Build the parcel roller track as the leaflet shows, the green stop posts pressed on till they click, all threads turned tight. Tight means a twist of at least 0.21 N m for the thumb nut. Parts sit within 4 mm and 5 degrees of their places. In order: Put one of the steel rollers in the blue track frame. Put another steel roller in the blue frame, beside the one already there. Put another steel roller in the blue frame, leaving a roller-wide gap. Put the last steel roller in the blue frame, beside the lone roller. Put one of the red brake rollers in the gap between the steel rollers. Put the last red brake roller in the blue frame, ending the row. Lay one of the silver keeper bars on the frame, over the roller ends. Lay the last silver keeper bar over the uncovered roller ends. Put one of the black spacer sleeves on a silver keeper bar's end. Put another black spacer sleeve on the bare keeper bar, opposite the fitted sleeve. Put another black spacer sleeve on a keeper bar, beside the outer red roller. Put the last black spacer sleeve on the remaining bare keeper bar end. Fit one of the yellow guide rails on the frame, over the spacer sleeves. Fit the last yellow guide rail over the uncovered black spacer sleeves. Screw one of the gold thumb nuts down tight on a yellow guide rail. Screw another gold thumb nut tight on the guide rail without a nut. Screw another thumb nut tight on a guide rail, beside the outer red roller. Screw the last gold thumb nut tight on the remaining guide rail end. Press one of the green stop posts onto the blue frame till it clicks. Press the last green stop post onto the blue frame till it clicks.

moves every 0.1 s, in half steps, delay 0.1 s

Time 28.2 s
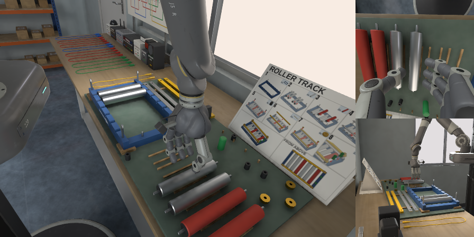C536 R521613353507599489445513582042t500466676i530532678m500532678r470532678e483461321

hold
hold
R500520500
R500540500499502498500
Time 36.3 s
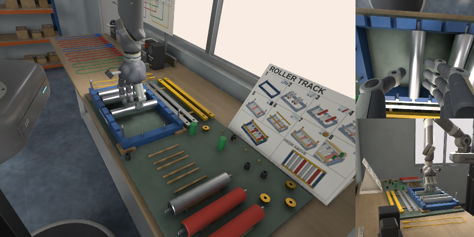C536 R470615431501600500444500583042t500466676i530532678m500532678r470532678e477471370

R544468431497500500500
R557480415496500498500
R563492407496502498500
R566498405496502498500e512484434
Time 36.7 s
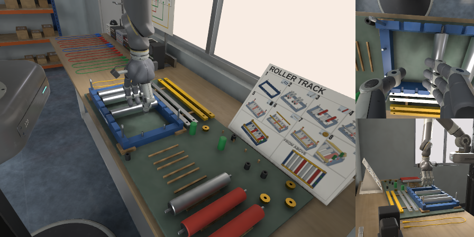C536 R480609415502600498444502583042t500466676i530532678m500532678r470532678e477463357

R564498406496500498500e511488436
R563496404495500497500e505486441
R563496404495500497500
R563496404495500497500
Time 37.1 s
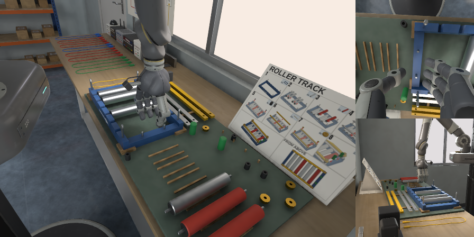C536 R494609394503600496444505583042t500466676i530532678m500532678r470532678e479459343

R563498404
R563498404496502498500
R563496404495502497500
R564496406495500497500
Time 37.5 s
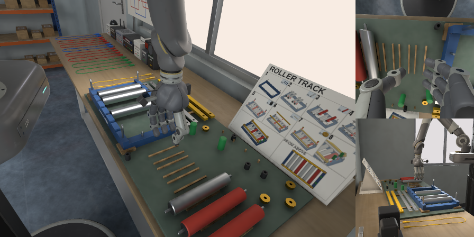C536 R507608375504600493445508583042t500466676i530532678m500532678r470532678e479457330

R564498406495500497500
R563500404495500497500
R562502406
R555508419497500497500
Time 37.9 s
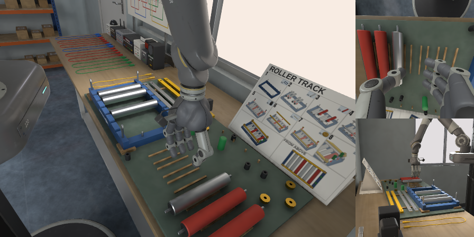C536 R521608354506599490445512583042t500466676i530532678m500532678r470532678e479457320

R542518438e514518470
R526526465e520522483
R510532487e521520500
R500524497e515514508
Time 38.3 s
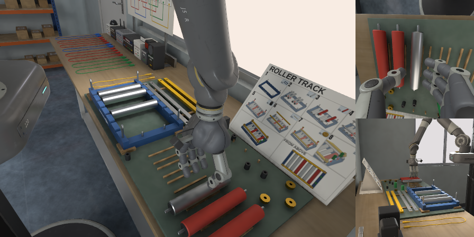C536 R530611340507599489445513582042t500466676i530532678m500532678r470532678e482461312

R498508501499500498500e504504507
Re500500503
R500500500
hold
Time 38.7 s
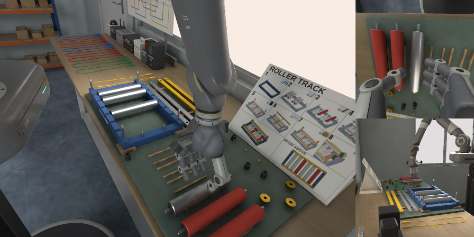C536 R531614340508599489445514582042t500466676i530532678m500532678r470532678e484463313

R500514500
R500532500
R502542499500502500500
R501542502
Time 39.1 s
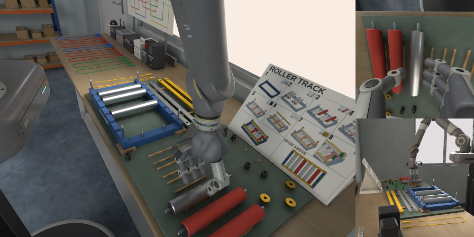C536 R531618340508599488445514582042t500466676i530532678m500532678r470532678e486465314

R500534500
R500526500
R500514500
hold
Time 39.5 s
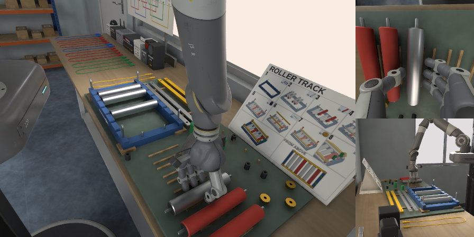C536 R531626340507599488446514583042t500466676i530532678m500532678r470532678e491470316

hold
hold
R500502500t500501500i500498500m500499500r500498500
R499504498500498500500t500504500i500494500m500495500r500495500
Rr500495500
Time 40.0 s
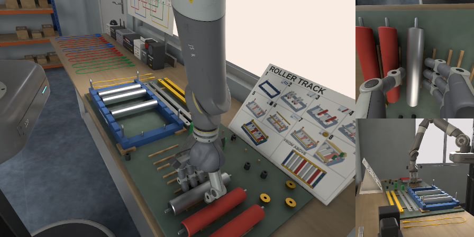C536 R531627340508599488446514583042t500466676i530532678m500532678r470532678e491471317

Rt500504500i500494500m500495500r500495500
Rt500499500i500494500m500495500r500495500
Ri500499500m500495500r500495500
Rt500509498i500496498m500497499r500497499
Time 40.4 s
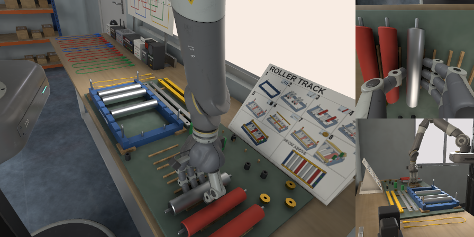C536 R531627339508599489445514582035t500468676i530527679m500527678r470527678e491471317

Rt500519495i500492497m500494498r500494498
Rt500525491i500488496m500491496r500490496
Rm500490496r500489496
R498496501t500523491i500487496m500488496r500488496
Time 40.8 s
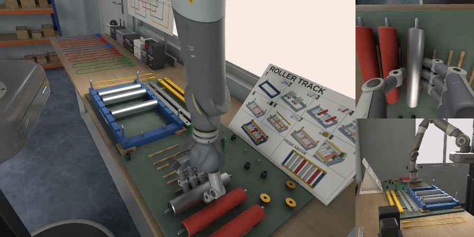C536 R531627339508599489445514582032t500471675i530525678m500526678r470525678e491471317

R498482501t500523492
R500466500i500486496
R500446500
R498430504
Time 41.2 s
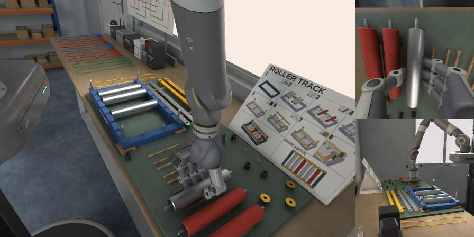C536 R531623339508599489445514582032t500471675i530525678m500526678r470526678e489468316

R490430516503500503500
R479440531507500505500
R466454550511500507500
R453466569513500510500
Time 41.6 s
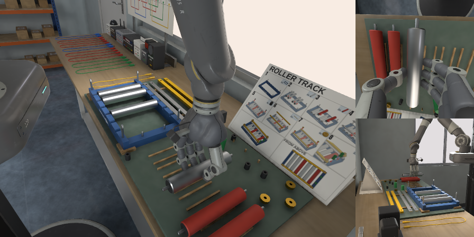C536 R527608344506599492445510583032t500471675i530525678m500526678r470525678e481459313

R445478583516500513500e495498488
R441488592519500513500e504506492
R437494593519500513500e509510498
R436496594518500511500e514514501
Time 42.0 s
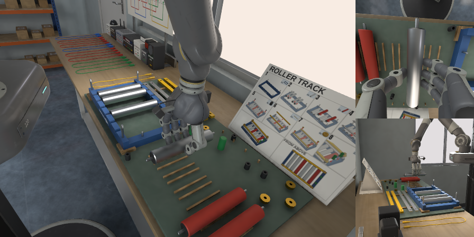C536 R515604363498600504444495583032t500471675i530525678m500526678r470525678e478457311

R437498596519500513500e520518504
R437498596519500513500e522520507
R437498596519500513500
R437498596519500513500
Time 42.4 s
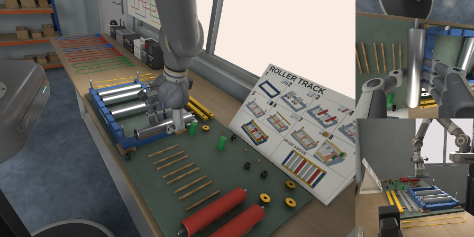C536 R501603385489598517446480582032t500471675i530525678m500526678r470525678e482460313

R436498594519500513500
R437500593519500513500
R437504593518500511500
R442510589518500511500
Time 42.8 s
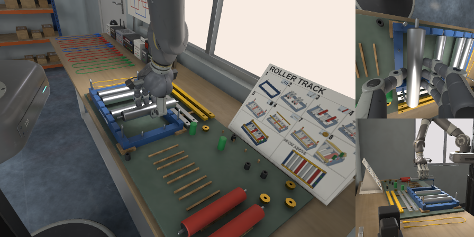C536 R487603405480594529448465578032t500471675i530525678m500526678r470525678e487466318

R452520573514500507500
R466528550508502504500
R482534526
R495534510
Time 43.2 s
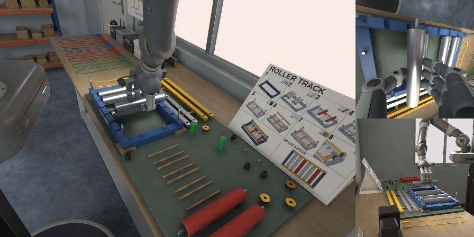C536 R477608419476590536450457575032t500471675i530525678m500526678r470525678e492472327

R500522500
hold
hold
hold
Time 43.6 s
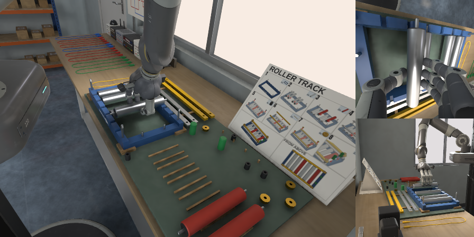C536 R477612420476590536450457575032t500471675i530525678m500525678r470525678e494475330

R502508499
R502518499500498500500
R502524499
R500526500
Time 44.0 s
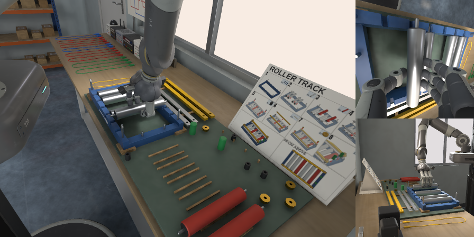C536 R477615420476590536450457575032t500471675i530525678m500525678r470525678e495477331

R500526500
R499524498
R500520497
R499516498
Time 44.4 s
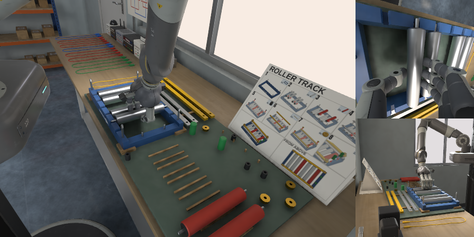C536 R477621420476590536450456575032t500471675i530525678m500525678r470525678e497480334

R500510500
hold
hold
R500498500t500517494i500490497m500491497r500490497
R500496500t500506498i500496499m500497499r500497499
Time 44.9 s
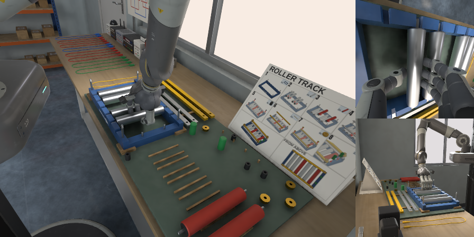C536 R477623420476590536450457575032t500471675i530525678m500526678r470525678e498482335

Rt500499500i500501500m500501500r500501500
Rt500498500i500502500m500502500r500502500
Rt500498500i500503500m500504500r500504500
Rt500498500i500503500
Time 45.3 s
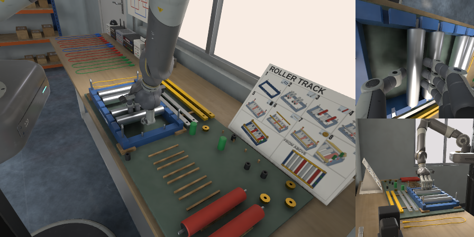C536 R477622420476590536450457575036t500468676i530527678m500527678r470527678e498482335

hold
R500496500t500498500i500502500
R500484497t500499500i500503500m500502500r500502500
R505470490r500502500
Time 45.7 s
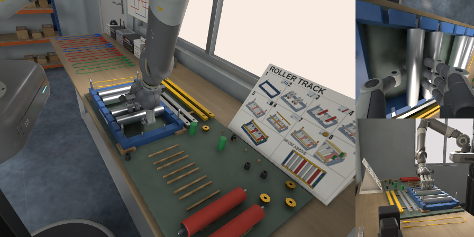C536 R477622420476590536450457575040t500466676i530530678m500530678r470530678e498481335

R519468470
R537472448497500500500
R553478423493500498500
R561486409489500493500
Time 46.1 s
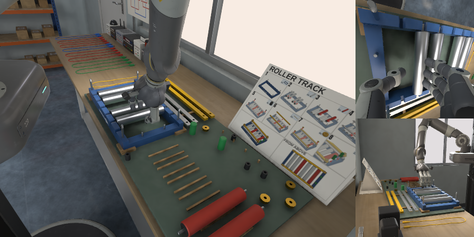C536 R483615411477591535450458576042t500466676i530532678m500532678r470532678e496478325

R565490403488500492500
R566492402487500490500
R568494401485500492500
R566494402485500492500
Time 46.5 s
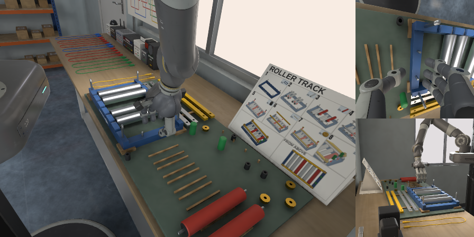C536 R496613392482594528448467578042t500466676i530532678m500532678r470532678e491472312

R566494402485500492500
R568494401484500490500
R569494402485500489500
R567494403487500490500
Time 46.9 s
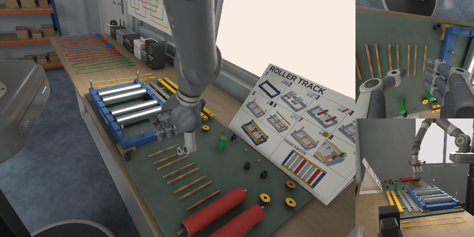C536 R512612367489598516446480582042t500466676i530532678m500532678r470532678e486468304

R567494403485500492500
R566496402485500492500
R566496402485500489500e490498482
R566496405487500490500
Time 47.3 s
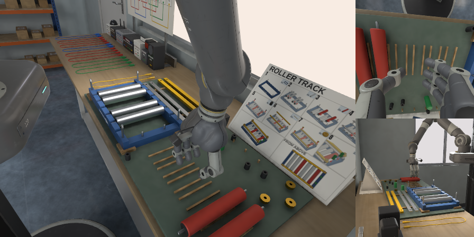C536 R528610345496600507445492583042t500466676i530532678m500532678r470532678e483466299

R557498415489500493500
R545504433
R527514461496500498500
R513518481
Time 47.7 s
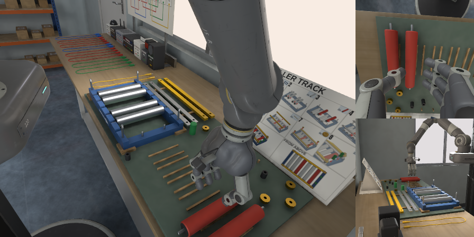C536 R539611327499600501444499583042t500466676i530532678m500532678r470532678e482468294

R505510496
hold
hold
R497520500
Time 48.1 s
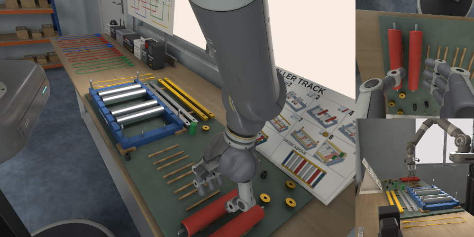C536 R540613326500600500444500583042t500466676i530532678m500532678r470532678e484469293

R497540500500502500500
R497544500
R498540501
R500532500
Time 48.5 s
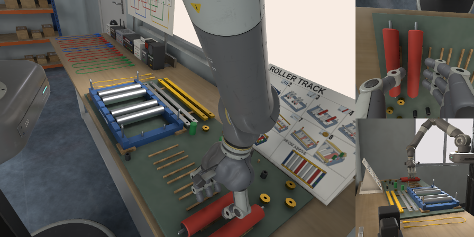C536 R540620326500600500445500583042t500466676i530532678m500532678r470532678e487473294

R500522500
R500512500
hold
hold
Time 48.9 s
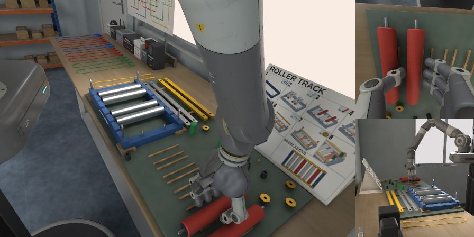C536 R539625326500600500445500584042t500466676i530532678m500532678r470532678e490477295

hold
R500500500t500505500i500494500m500496500r500495500
R500502500502500499500
Ri500494500m500496500r500495500
Rt500504500i500494500m500496500r500495500
Rt500499500i500494500m500496500r500495500
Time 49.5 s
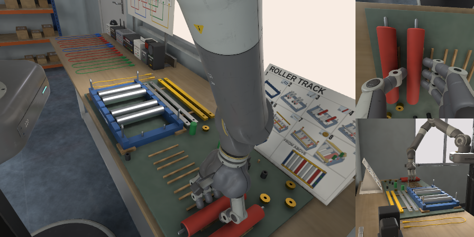C536 R540625326500600500445500583036t500469676i530527678m500528678r470528678e490477294

Ri500499499m500496500r500495500
Ri500500499m500496500r500501500
Rm500496501r500501500
Rt500504499i500497500m500499500r500497499
Rt500513496i500493498m500495498r500491498
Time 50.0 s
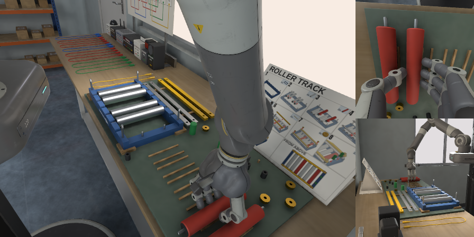C536 R539625326500600500445500583032t500469676i530525678m500524678r470525678e490477294

R502498499t500521493i500489497m500490496r500487496
R502484499t500522492i500488496m500488496r500487496
R500464500t500522492i500487496r500487496
R498440501m500488496
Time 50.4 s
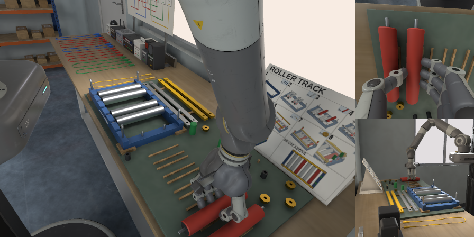C536 R540623326500600500445500583028t500471675i530523678m500523678r470523678e489476294

R497422503
R489420515
R479428534
R461446559e471462522
